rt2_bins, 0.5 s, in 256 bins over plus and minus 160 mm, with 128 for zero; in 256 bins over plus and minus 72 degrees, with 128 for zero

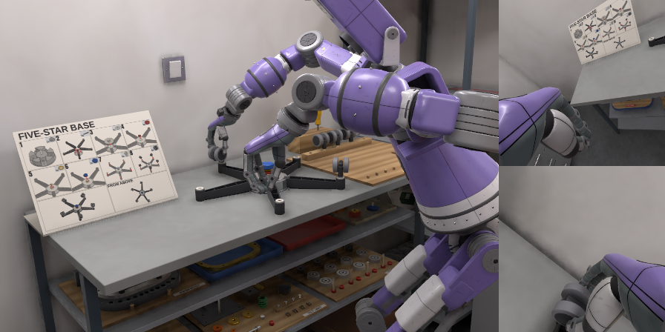R 593 -440 89, 0 -1 -100, 73 -68 1, 43, tips 15 16 124, 24 74 125, 7 74 125, -10 43 56. L 380 338 222, 0 0 -100, -97 24 0, 0, tips 14 -41 123, 22 -50 125, 4 -50 125, -13 -51 122. Base. Camera 316 1386 582, 9 -95 -29, -100 -8 -4

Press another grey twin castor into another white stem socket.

0 130 130 128 128 128 128 179 128 128 128 128 128 128 128 128 128 128 128 128 128 128 128 128 128 128 255 128 128 128 128 128 128 128 128 128 128 128 128 128 128 128
